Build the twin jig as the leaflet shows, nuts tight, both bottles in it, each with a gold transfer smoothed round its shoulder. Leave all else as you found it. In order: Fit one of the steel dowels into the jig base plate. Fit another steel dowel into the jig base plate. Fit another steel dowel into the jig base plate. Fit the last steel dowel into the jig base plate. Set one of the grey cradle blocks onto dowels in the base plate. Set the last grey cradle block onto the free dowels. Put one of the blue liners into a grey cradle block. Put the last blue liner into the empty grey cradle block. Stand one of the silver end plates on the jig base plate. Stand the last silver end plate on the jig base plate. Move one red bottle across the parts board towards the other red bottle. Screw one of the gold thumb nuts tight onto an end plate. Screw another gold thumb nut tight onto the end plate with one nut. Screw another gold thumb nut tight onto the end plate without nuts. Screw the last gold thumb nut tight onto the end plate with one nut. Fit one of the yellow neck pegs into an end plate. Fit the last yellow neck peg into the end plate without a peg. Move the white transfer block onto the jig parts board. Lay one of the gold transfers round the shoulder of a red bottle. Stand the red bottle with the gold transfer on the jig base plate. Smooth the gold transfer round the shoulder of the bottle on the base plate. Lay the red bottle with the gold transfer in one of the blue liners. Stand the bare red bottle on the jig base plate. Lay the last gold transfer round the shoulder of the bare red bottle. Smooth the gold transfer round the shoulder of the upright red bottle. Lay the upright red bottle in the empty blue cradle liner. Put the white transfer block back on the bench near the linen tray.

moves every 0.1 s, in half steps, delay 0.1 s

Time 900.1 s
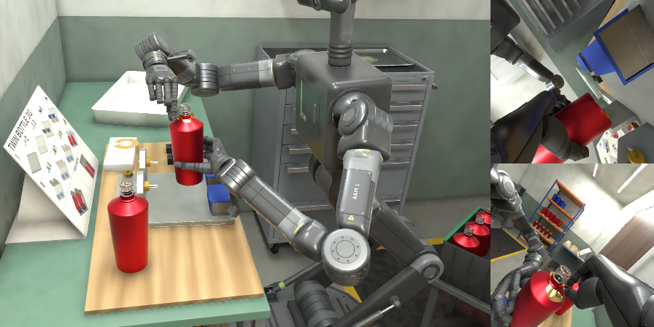C527 R461618538516587453528450418000t515536624i516558625m506544574r490540565l479539558e475627638 L470649542408509539461498408070t516500624i521416626m505415626r488414622l473412609e559654449

Rl500500501
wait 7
R499498502
R495498502
R493498502
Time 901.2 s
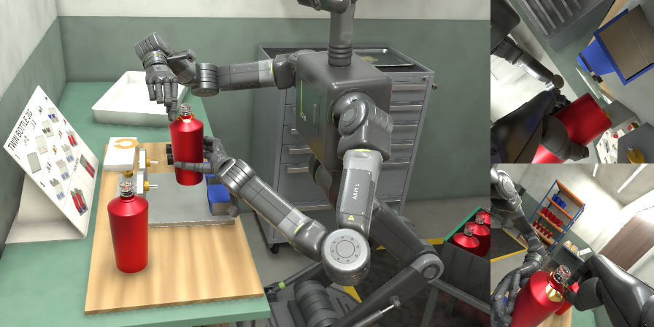C527 R461618538516587453528450418002t515534625i516559626m506544575r490540566l478539560e475627638 L470649542408509539461498408070t516500624i521416626m505415626r488414622l473412609e559654449

R496496501
R496496501
R496498501
R497498501
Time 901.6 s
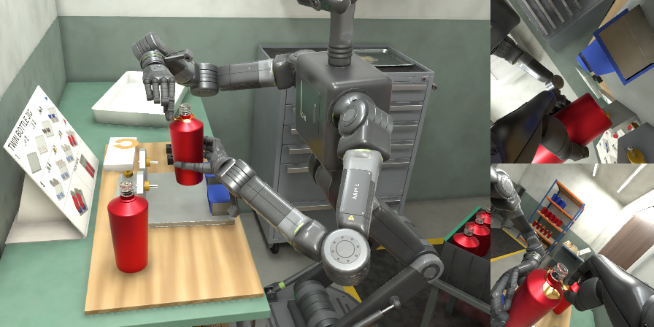C527 R459618538516587453528450418002t515534625i516559626m506544575r490540566l478539560e474627637 L470649542408509539461498408070t516500624i521416626m505415626r488414622l473412609e559654449

hold
hold
hold
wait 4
R493480514 L502496501498498499500
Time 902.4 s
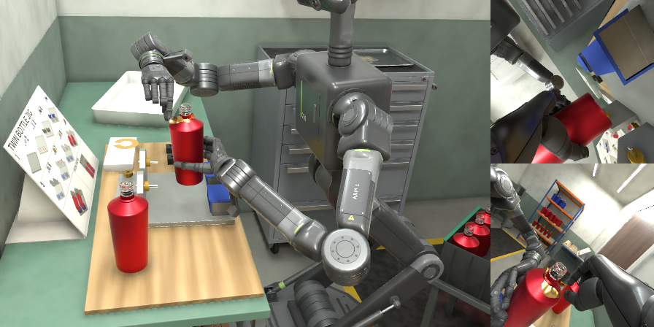C527 R458618538516587453528450418002t515534625i516559626m506544575r490540566l478539560e474626637 L470649542408509539461498408070t516500624i521416626m505415626r488414622l473412609e559654449

R482464527 L501498503498494499500
R474450535 L499498502497490501500
R474450537501502498500 L501498503500486500500e501494498
R476456536504508499500 L501496503500486500500
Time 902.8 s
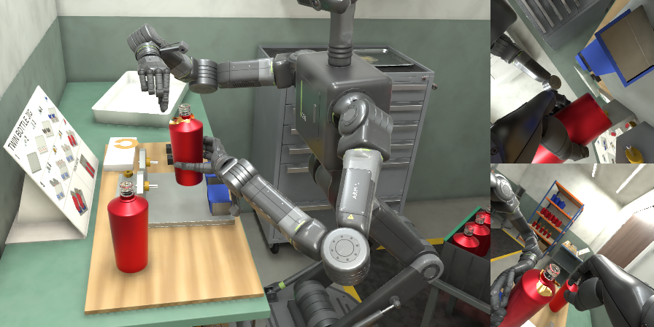C527 R454610543516587452528450418002t515534625i516559626m506544575r490540566l478539560e474621638 L470649542406510533466497406070t516500624i521416626m505415626r488414622l473412609e559653448

R482472532509516499500 L503496503500486500500e507524515
R492494523511526498500 L501496503499484502500
R500512511515532499500 L501494503499482502500
R506520506517534500500 L499496502500482500500
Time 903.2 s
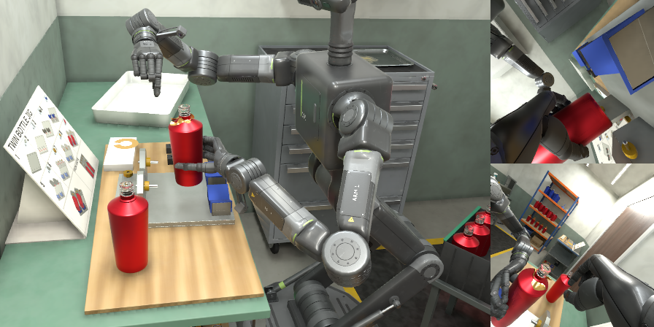C527 R450607548511590457515456412002t515534625i516559626m506544575r490540566l478539560e474617644 L470649541403510523477498403070t516500624i521416626m505415626r488414622l473412609e562661454

R506520506518534498500e509480535 L500496500500484500500t495445489i500529494m500516497
R506522506516536497500 L500498500500484500500
R504522506518536498500 L499496502500484500500
R505522504518536498500 L499498502500482500500
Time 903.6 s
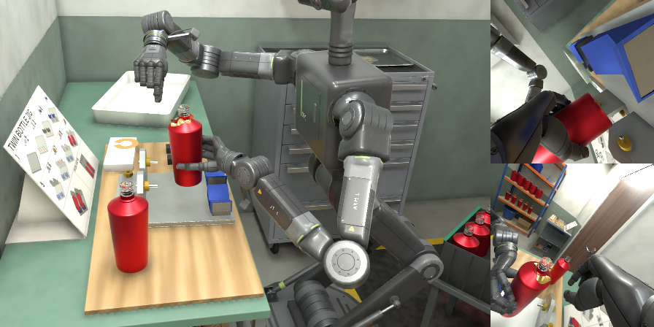C527 R451612550502594467491467406002t515534625i516559626m506544575r490540566l478539560e476613650 L469650541401510511489498401070t516500624i521416626m504415626r488414622l474411609e564671463

R505520504518536498500 L500496500499482502500
R505522504518536498500 L500496500499484502500
R505520504518534498500 L499496502500484500500
R504522506516534497500 L499498502500484500500
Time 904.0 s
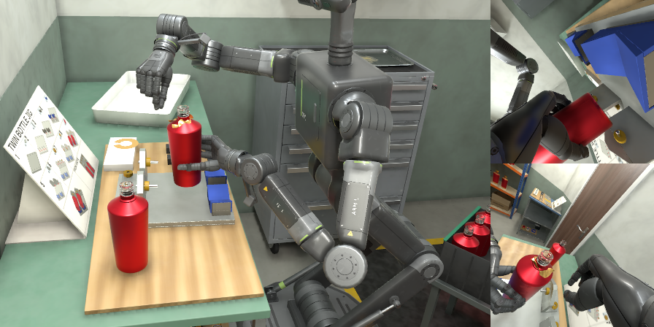C527 R451617551496598480466480408002t515534625i516559626m506544575r490540566l478539560e476608651 L468650540400509499501498400070t516500624i521416626m504415626r488414622l474411609e567679473

R506522506516536497500 L499498502500484500500
R510522508513538498500 L499496502498484499500
R516522510509538499500 L499496502500482500500
R522524515504538499500 L499496502500484500500
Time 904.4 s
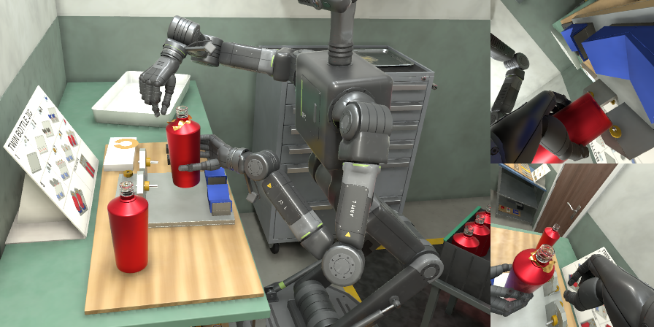C527 R452623553494599492442490419002t515534625i516559626m506544575r490540566l478539560e476605650 L467650540401510486514498401070t516500624i521416626m504415626r488414622l474411609e568684484

R525526518503540499500e502488505 L499498502500484500500
R526524516500540500500e501490503 L500496500500484500500
R526522516500536500500 L500496500500486500500
R521518512500528500500 L502496501500490500500
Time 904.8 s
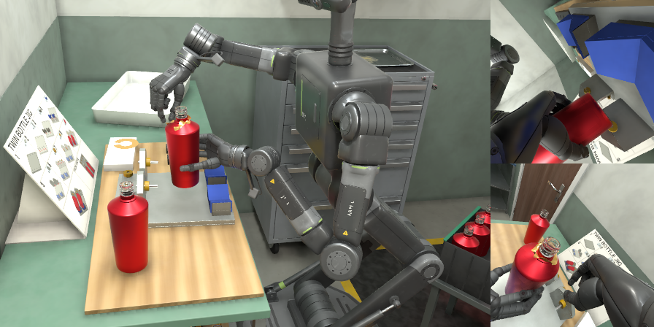C527 R457628557493600494422491439002t515534625i516559626m506544575r490540566l478539560e476604651 L467650540404510475525498403070t516500624i521416626m504415626r488414622l474411609e569688494

R514512507500520500500 L502496501500494500500
R509506503500512500500
hold
hold
